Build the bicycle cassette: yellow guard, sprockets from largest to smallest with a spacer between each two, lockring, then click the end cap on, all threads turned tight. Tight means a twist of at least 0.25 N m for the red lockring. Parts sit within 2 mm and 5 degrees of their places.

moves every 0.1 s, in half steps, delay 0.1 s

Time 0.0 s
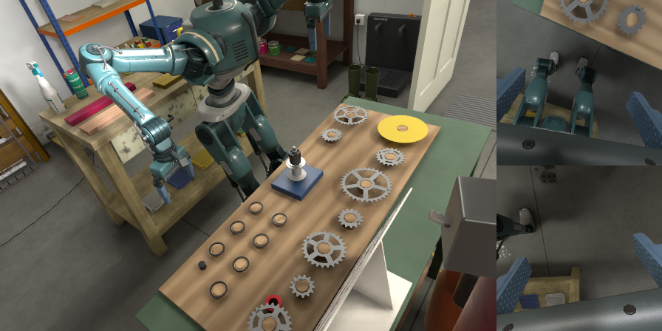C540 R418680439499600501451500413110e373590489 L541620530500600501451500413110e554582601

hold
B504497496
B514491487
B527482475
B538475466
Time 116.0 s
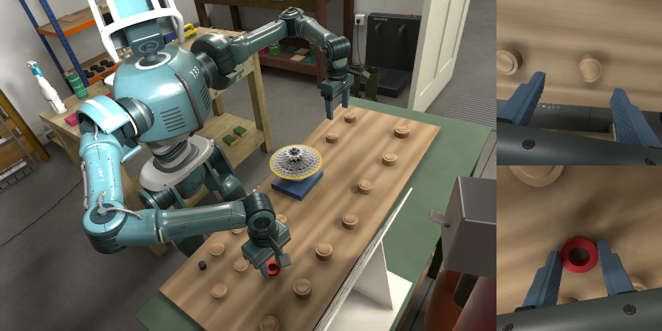C540 R484693371500600500425500434039e411625360 L547668495500600500427500432071e522613566

R509458531499484502500
R516450554499472502500
R520452566500466500500
R523458573500462500500
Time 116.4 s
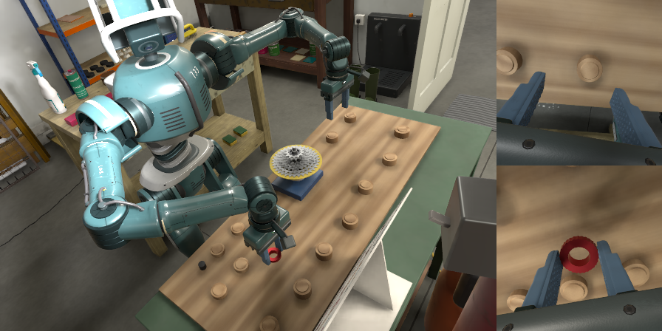C540 R487684379500600500436500424039e415621361 L548668496500600500427500432071e522613566

R523462573500462500500
R523462573500462500500
R522464575500462500500
R522464575500462500500
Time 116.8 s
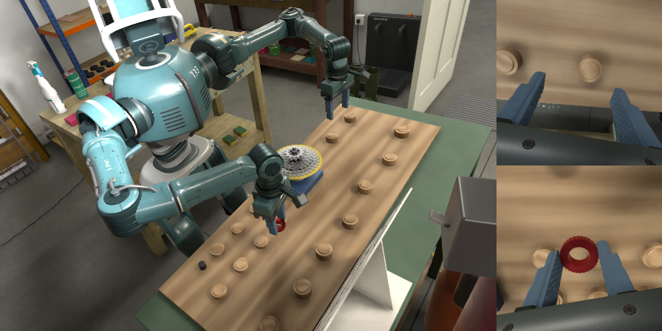C540 R492675395500600499460499408039e424617365 L548668495500600500427500432071e522613566

R523462573502462501500
R524462571502462501500
R523462573500462500500
R522462575501462498500
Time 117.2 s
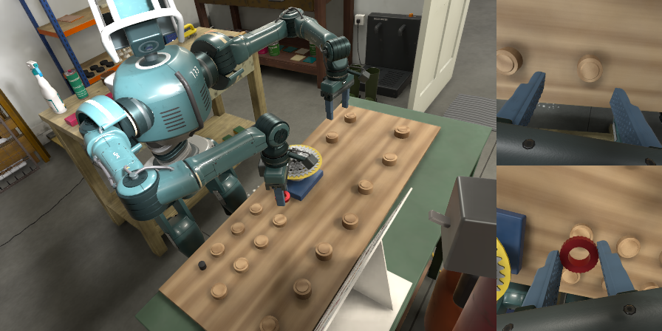C540 R497667411499600500488500401039e434613372 L547668495500600500427500432071e522613566

R523462573500462500500
R523466573500462500500
R524468576500462500500
R525470578500462500500
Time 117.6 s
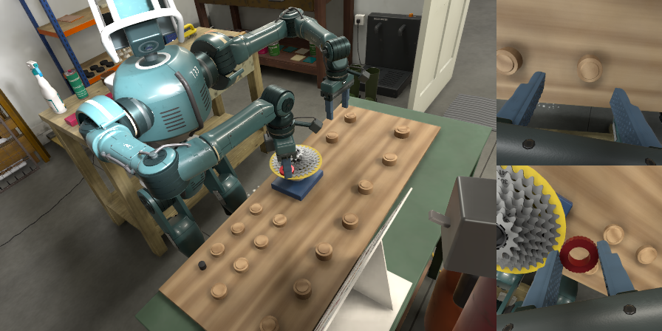C540 R502659427499600500517500401039e444609382 L548668495500600500427500432071e522613566

R525476578501464498500
R522486572501468498500
R517504553500478500500
R511520532500486500500
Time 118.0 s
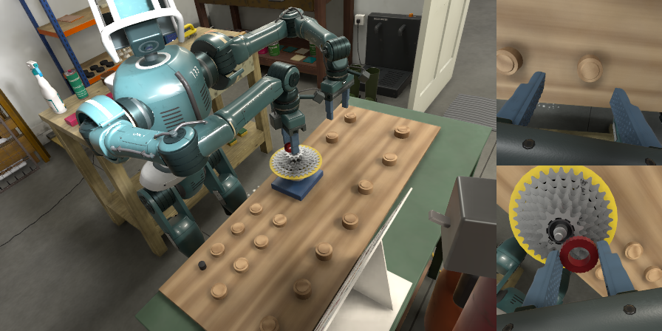C540 R507655443499600500541500409039e452608393 L547668496500600500427500432071e522613566

R505530515
R502528504
R500518500
hold
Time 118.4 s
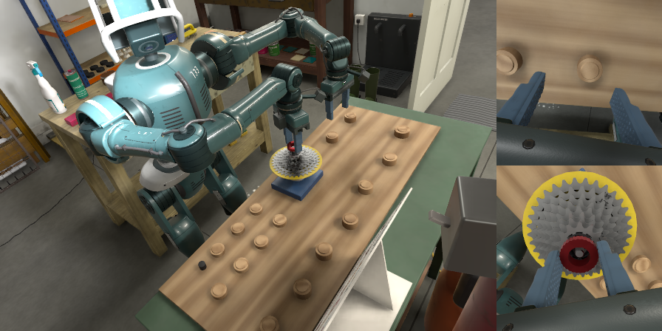C540 R508661446499600500545500411039e453610395 L547668495500600500427500432071e522613566

hold
R500500500
hold
R500506500
R500512500
R500512500
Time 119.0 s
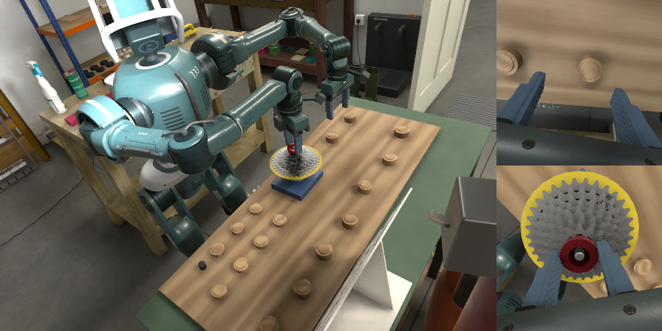C540 R508662446500600500545500411039e453611394 L547668496500600500427500432071e522613566

R500508500500508500500
R500504500500544500500
R500504500500586500500
R500504500500606500500
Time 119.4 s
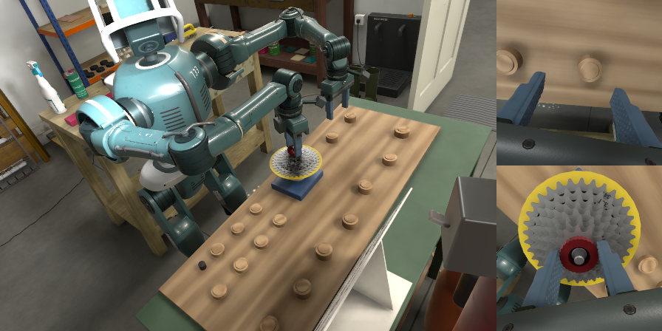C540 R508663446500600500524500403039e453611394 L547668496500600500427500432071e522613566

R500504500500610500500
R500504500502608501500
R500504500502610501500
R500504500502610501500e501486503
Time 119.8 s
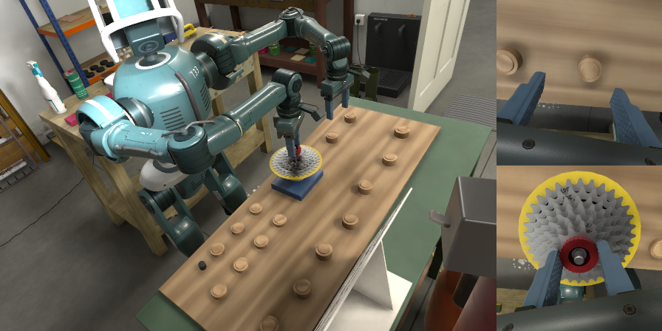C540 R508663446500600500447500415039e453610394 L547668496500600500427500432071e522613566

R500504500502610501500
R500504500502610501500
R500504500502610501500
R500504500502610501500
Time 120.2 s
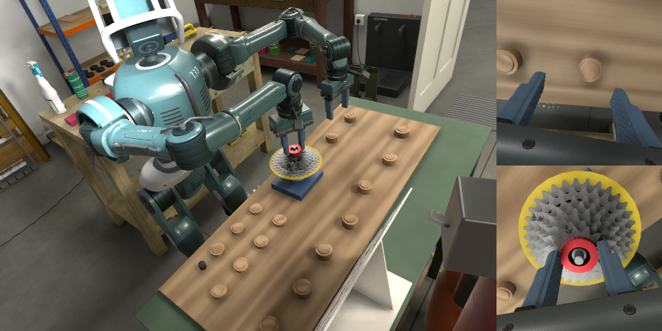C540 R508663446500600500402500481039e452607395 L547668496500600500427500432071e522614566

R500504500502610501500
R500504500502610501500
R500504500502610501500
R500502500502610501500
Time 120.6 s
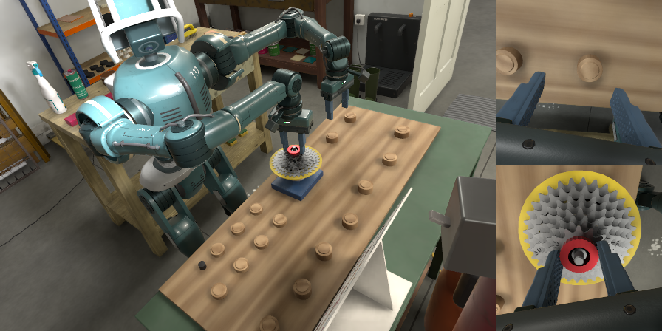C540 R508663446500600499418501558039e452606395 L547668495500600500427500432071e522614566

R499502502503610502500
R499502502503610502500
R499502502503608502500
R499502502503608502500
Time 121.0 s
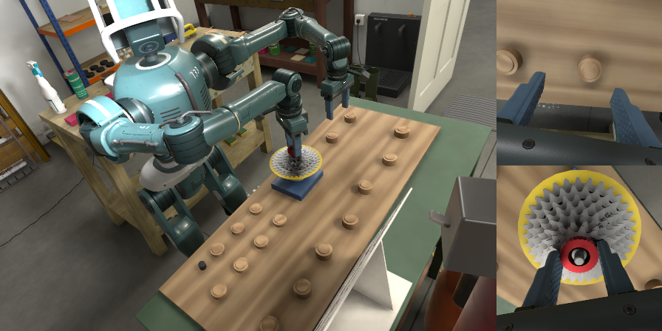C540 R508663446501600499487501599039e452604395 L547668495500600500427500432071e522614566

R499502502503608502500
R499502502504610500500
R499502502503610499500
R499502502503608499500
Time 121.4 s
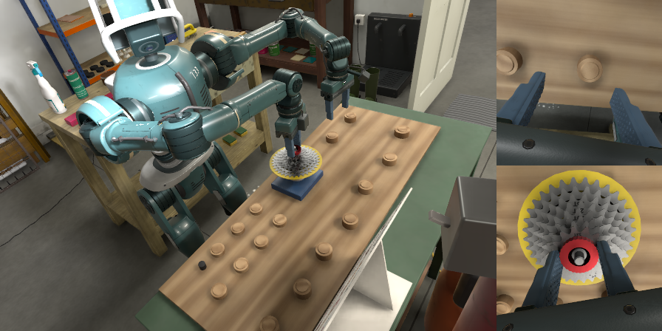C540 R508663445500600499563501578039e452601396 L548668495500600500427500432071e522614566

R499502502503608499500
R499502502503608499500
R499502502503608499500
R499502502503608499500
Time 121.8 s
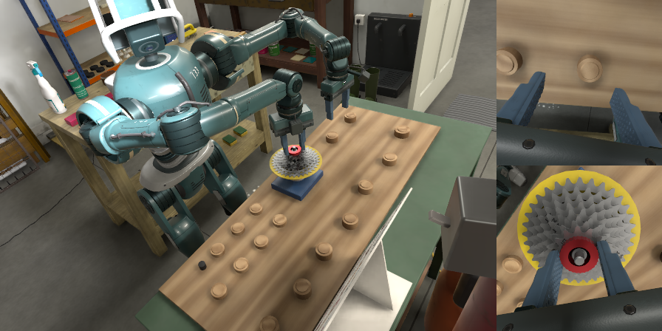C540 R508663445500600499600500508039e452598397 L548668495500600500427500432071e522614566

R501502503502602501500
R501502503502564501500
hold
hold
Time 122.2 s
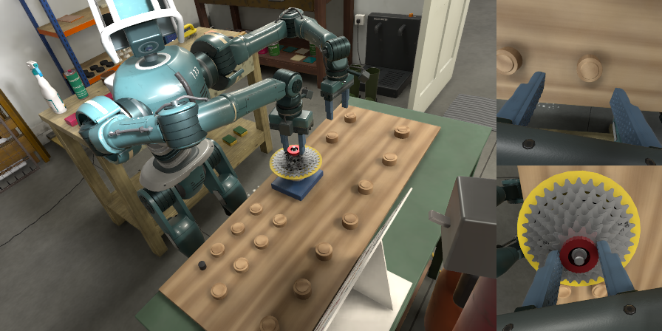C540 R508663445500600499587500451039e451596397 L547668495500600500427500432071e522614566

hold
R501502503502500501510
R501502503502500501507
hold
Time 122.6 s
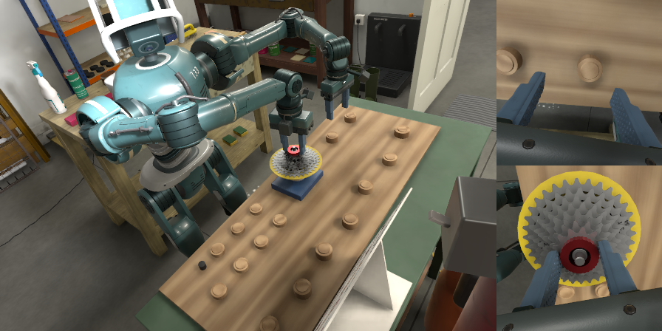C540 R508664446500600500587500451048e451596398 L547668496500600500427500432071e522614566

hold
R498500499500492500500
R499500497500476500500
R501500498498450499500
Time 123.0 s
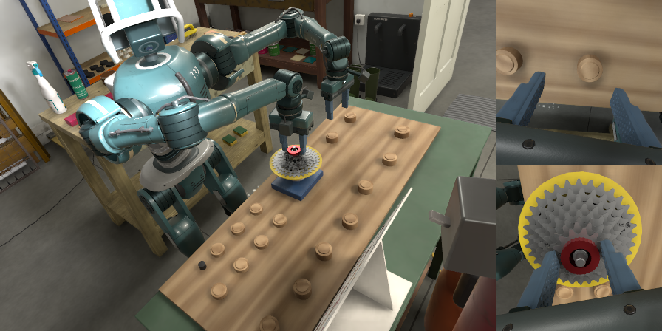C540 R508664446499600500591501458046e451597397 L547668496500600500427500432071e522614566

R501500498499420497500
R500500500500400500500
R499498497500396500500
R500500500498394499500
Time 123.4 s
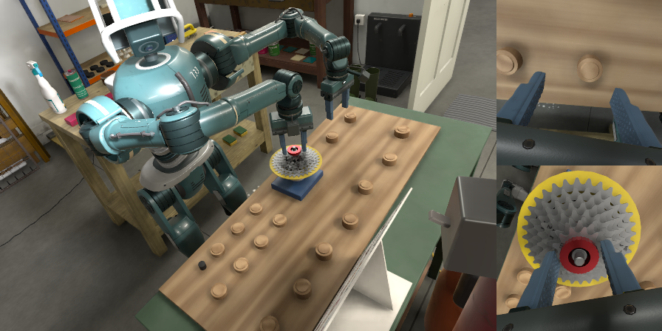C540 R508664445500600500594500534046e452600396 L548668495500600500427500432071e522614566

R500500500499394497500
R500500500500394500500
R500500500500394500500
R500500500498394499500
